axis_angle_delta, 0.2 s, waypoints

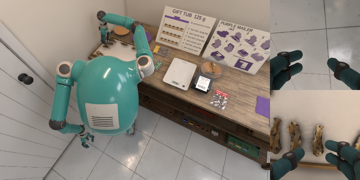R 544 108 842, 1 6 -100, -95 30 1, 33, tips 0 -25 145, 12 24 147, -12 24 147. L -250 251 340, -30 -11 -95, 77 -61 -17, 39, tips 0 29 146, 12 -28 146, -12 -28 146. Base. Camera -454 -212 1678, 51 4 -86, 4 -100 -3

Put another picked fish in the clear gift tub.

right position: 0.1 0.0 0.0; rotation: 0.57 -0.71 0.41 0.4; gripper: 3.3; thumb: 0.0 0.0 0.0; index: 0.0 0.0 0.0; middle: 0.0 0.0 0.0
left position: 0.0 0.0 0.0; gripper: 4.0; thumb: 0.0 0.0 0.0; index: 0.0 0.0 0.0; middle: 0.0 0.0 0.0
base: 0.0 0.0 0.0
